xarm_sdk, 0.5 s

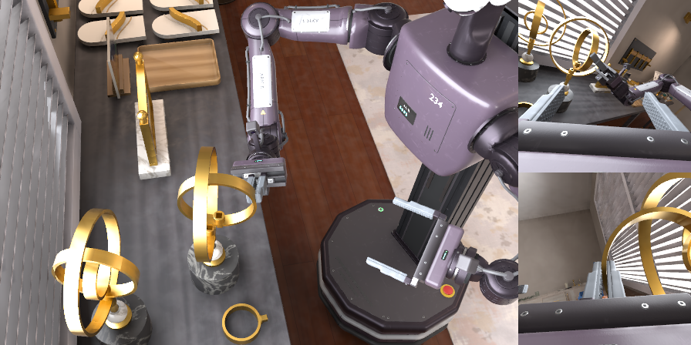R 581 15 330, 53 72 44, 84 -51 -18, 7. L 418 218 358, 50 -86 -8, -77 -48 42, 110. Camera 875 539 1223, -30 -51 -81, -87 49 1
right.set_servo_cartesian([580.6, 15.2, 330.1, -22.1, -61.7, -101.6])
right.set_gripper_position(50)
left.set_servo_cartesian([417.6, 218.0, 358.0, 100.4, -64.5, 20.8])
left.set_gripper_position(850)

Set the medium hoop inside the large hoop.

right.set_servo_cartesian([599.8, 4.9, 329.5, -20.0, -61.2, -104.2])
right.set_gripper_position(1)
left.set_servo_cartesian([417.5, 218.1, 358.2, 100.4, -64.5, 20.9])
